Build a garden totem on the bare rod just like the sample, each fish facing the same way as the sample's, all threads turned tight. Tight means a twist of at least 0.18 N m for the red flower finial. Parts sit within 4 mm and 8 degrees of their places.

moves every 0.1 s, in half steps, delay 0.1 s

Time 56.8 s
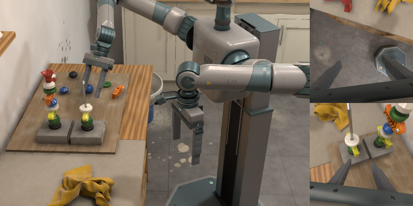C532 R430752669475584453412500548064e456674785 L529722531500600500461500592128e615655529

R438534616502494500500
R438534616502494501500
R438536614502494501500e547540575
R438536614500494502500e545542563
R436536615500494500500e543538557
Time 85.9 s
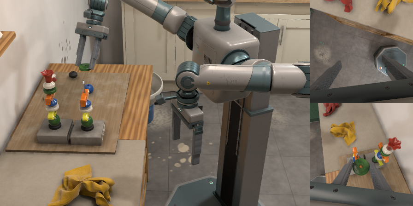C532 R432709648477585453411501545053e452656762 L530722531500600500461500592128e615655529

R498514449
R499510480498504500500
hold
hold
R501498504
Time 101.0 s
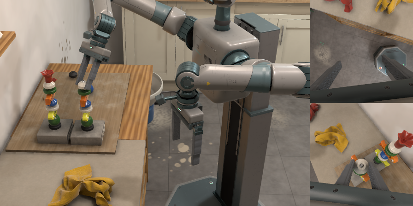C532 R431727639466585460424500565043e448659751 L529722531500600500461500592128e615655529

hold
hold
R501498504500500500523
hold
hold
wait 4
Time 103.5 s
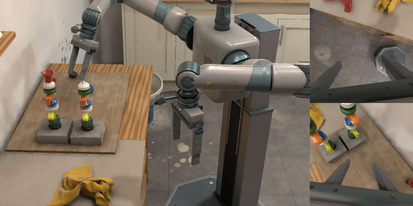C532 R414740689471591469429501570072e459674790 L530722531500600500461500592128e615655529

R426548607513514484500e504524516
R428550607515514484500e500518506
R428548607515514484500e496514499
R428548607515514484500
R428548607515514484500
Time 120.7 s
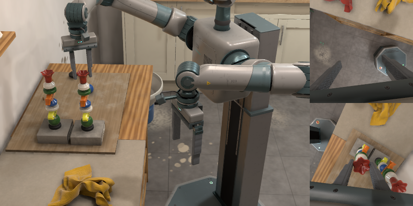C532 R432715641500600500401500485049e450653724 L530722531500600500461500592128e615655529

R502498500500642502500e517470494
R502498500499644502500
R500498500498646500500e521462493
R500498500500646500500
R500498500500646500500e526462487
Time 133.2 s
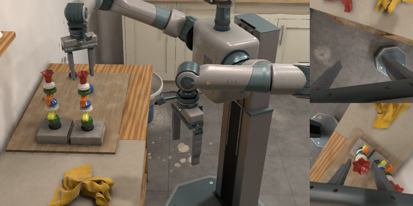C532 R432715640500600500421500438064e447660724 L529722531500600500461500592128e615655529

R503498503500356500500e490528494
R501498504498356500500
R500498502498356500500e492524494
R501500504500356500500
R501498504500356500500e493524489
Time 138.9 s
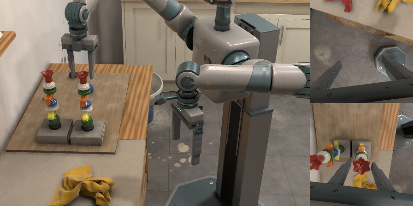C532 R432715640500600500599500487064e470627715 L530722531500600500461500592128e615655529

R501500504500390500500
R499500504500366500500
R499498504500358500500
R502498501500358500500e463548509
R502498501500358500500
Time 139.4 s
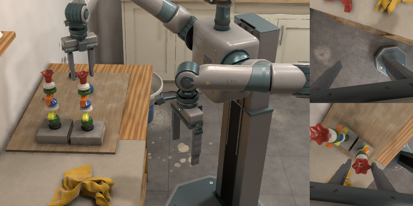C532 R432715641500600500584500554064e460637721 L529722531500600500461500592128e615655529

R502498501500358500500e472542503
R501498504500356500500
R501498504500356500500e473542500
R501498504500356500500
R501500504502358500500e479538497
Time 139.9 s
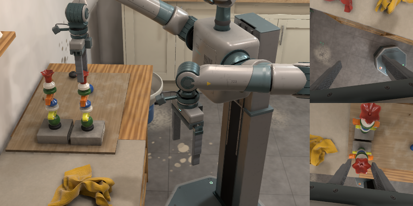C532 R432715640500600500497500600064e454646724 L530722531500600500461500592128e615655529

R501500504500358500500
R500498502500358500500e482534494
R503498503500358500500e486526495
R503498503500362500500e490520494
R503500503500364500500
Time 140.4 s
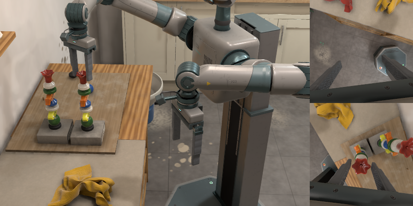C532 R432715640500600500413500549064e450653724 L529722531500600500461500592128e615655529

R501498504500364500500e488528493
R500498502500360500500
R501498504500358500500e488530493
R501498504500358500500
R501500504500358500500e488528493
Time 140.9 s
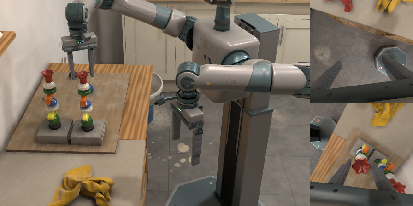C532 R432715640500600500417500444064e447660724 L529722531500600500461500592128e615655529

R501498504500358500500
R502500501500356500500
R501498504500356500500e492526492
R502500501498356500500
R501498504498356500500
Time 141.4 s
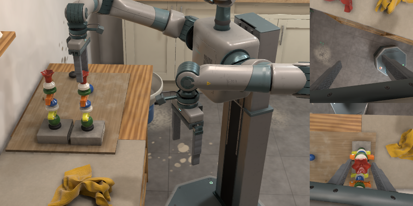C532 R432715640500600501495501400064e445665723 L530722531500600500461500592128e615655529

R503498503500356500500e492526494
R501498504500374500500
R500498502500416500500
R500502502
hold
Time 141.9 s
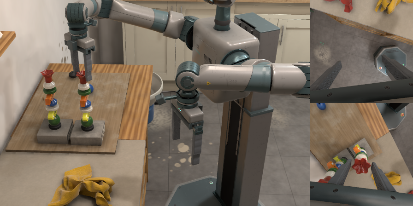C532 R432715640500600500579500439064e443670722 L530722531500600500461500592128e615655529

hold
hold
R503498503500500500460
R503498503500500500460
R503498503500500500460
R501498504500500500490
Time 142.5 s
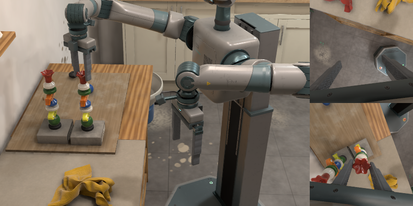C532 R432715640500600500581500441050e443670722 L530722531500600500461500592128e615655529

R501498504500516500490
R501498504500556500490e504488499
R501498504500598500500
R501498504500624500500
R503498503500632500500e508478500
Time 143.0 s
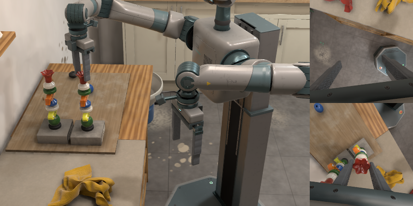C532 R432715640500600500564500423050e444668722 L530722531500600500461500592128e615655529

R503498503500634500500
R503498503500636500500
R503498503500636500500e508476500
R503498503500634502500
R502498501500634502500
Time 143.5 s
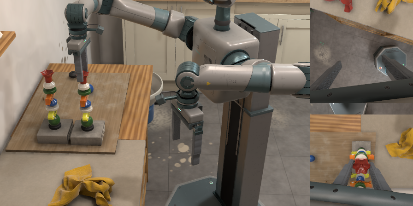C532 R432716640500600500473500404050e445664723 L529722531500600500461500592128e615655529

R502498501500634500500e512474497
R502498501500636500500
R502498501500636500500
R500498502500636500500e513472495
R500496502500636500500
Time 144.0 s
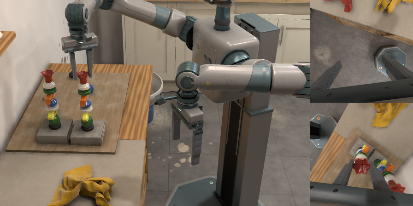C532 R432716641500600500403500478050e448657724 L530722531500600500461500592128e615655529

R500496502500636500500
R500496502500634500500e517468494
R500496502500634500500
R500496502500634500500
R500496502500636500500e518468491
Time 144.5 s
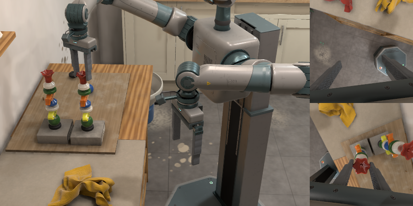C532 R433716641500600500426500568050e451650724 L530722531500600500461500592128e615655529

R500496502500636502500
R500496502500636502500e524462488
R500496502500636502500
R500496502500636502500e527462485
R500496502500636502500
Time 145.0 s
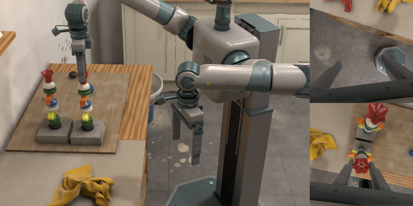C532 R433716640500600500515500599050e456643723 L530722531500600500461500592128e615655529

R500496502500634502500e530460480
R501496504500634500500
R501496504500636500500e533460477
R501496504500620500500
R501496504500582500500
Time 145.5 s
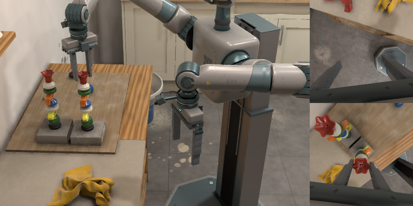C532 R432716640500600500585500553050e461636721 L529722531500600500461500592128e615655529

hold
hold
hold
hold
R501496504500502500535
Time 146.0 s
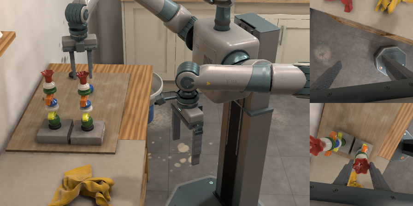C532 R432716640500600500598500520050e464633719 L529722531500600500461500592128e615655529

hold
hold
hold
R503488503
R503458505
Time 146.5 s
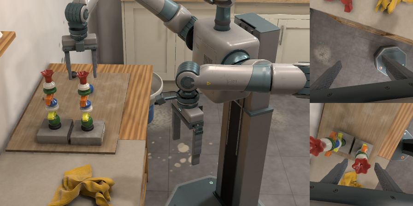C532 R432715640500600500598500520085e464633719 L530722531500600500461500592128e615655529

R516430515e508488515
R542424537e513478542
R568438559
R589458577
R594472580
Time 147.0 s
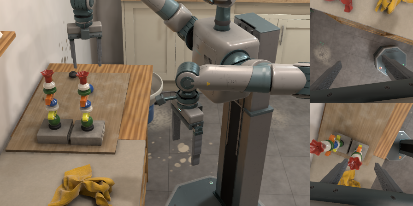C532 R441703648500600500598501519085e468627729 L530722531500600500461500592128e615655529

R586482571
R565488556e525478551
R539492534
hold
hold
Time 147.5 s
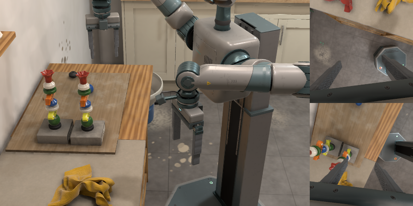C532 R453700658499600500598501520085e472623741 L530722531500600500461500592128e615655529

hold
hold
hold
hold
R502500501
hold
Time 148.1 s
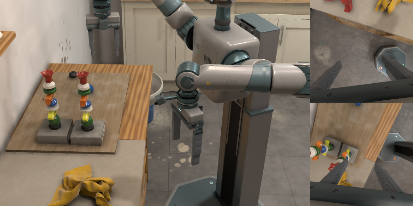C532 R454700658500600500598500520085e473623741 L530722531500600500461500592128e615655529

R500502502
hold
hold
hold
hold
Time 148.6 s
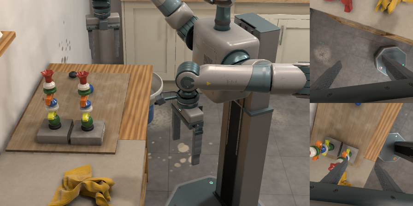C532 R454701658500600500598500520085e472623741 L530722531500600500461500592128e615655529

hold
hold
hold
hold
hold
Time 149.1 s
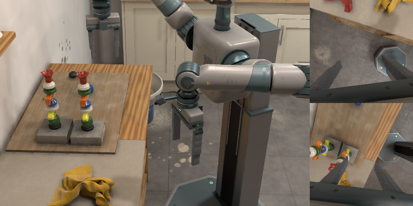C532 R454701658500600500598500520085e472623741 L530722531500600500461500592128e615655529

done
